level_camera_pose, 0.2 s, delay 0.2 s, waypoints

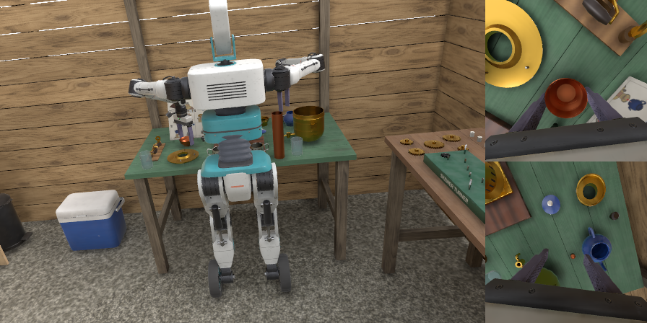R 183 721 2148, 0 100 0, 50 0 87, 86. L -427 854 2063, 0 100 0, -71 0 71, 89. Base. Camera 1619, -4 45 89, 100 10 0
R546680787500600500550500587086 L393713766500600500429500571089 B500500500

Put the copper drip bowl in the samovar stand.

R546680787499600500549500587086 L393711766500600500430500571083
